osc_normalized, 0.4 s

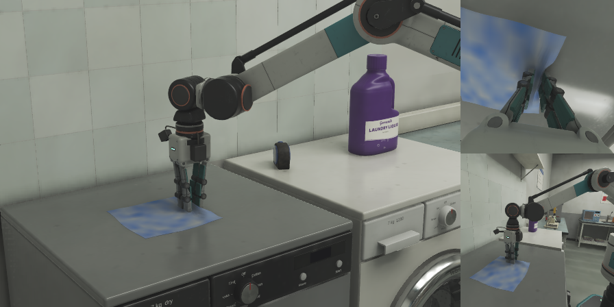R 818 -260 21, 1 1 -100, -73 -69 -2, 19. Camera 479 1189 552, 16 -95 -27, -99 -16 -1

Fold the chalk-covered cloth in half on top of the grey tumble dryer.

[0.047, 0.043, -0.011, -0.007, -0.003, -0.012, 0.91]
